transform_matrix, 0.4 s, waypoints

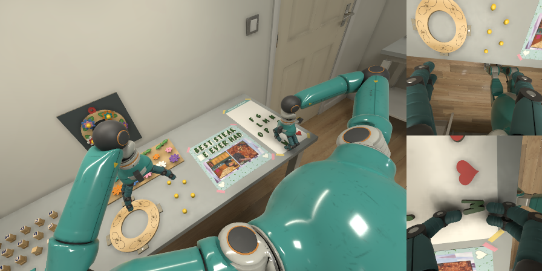R 364 -271 1, -1 0 -100, -99 13 1, 37, tips 0 -28 130, 12 26 131, -12 26 131. L 385 339 235, 0 -1 -100, 0 -100 1, 126, tips 0 75 145, 12 -74 147, -12 -74 147. Base. Camera 10 298 717, 66 -30 -69, -55 -82 -17
right matrix: -0.133 -0.991 -0.013 0.364 -0.991 0.133 -0.005 -0.271 0.007 0.012 -1.000 0.001; gripper: 0.037; thumb: 0.000 -0.028 0.130; index: 0.012 0.026 0.131; middle: -0.012 0.026 0.131
left matrix: 1.000 -0.001 -0.002 0.385 -0.001 -1.000 -0.008 0.339 -0.002 0.008 -1.000 0.235; gripper: 0.126; thumb: 0.000 0.075 0.145; index: 0.012 -0.074 0.147; middle: -0.012 -0.074 0.147
base: 0.000 0.000 0.000

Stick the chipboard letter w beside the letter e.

right matrix: -0.133 -0.991 -0.013 0.364 -0.991 0.134 -0.004 -0.271 0.006 0.012 -1.000 0.001; gripper: 0.026; thumb: 0.000 -0.022 0.130; index: 0.012 0.020 0.131; middle: -0.012 0.022 0.131
